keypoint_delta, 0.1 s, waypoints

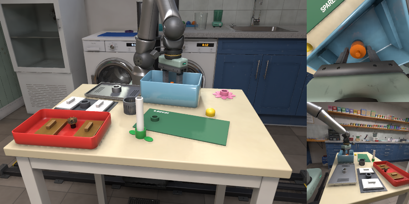R 71 314 829, 0 100 0, -67 0 74, 58. Camera 360, 0 41 91, 100 1 0

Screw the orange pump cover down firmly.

R499500499527499560476500444
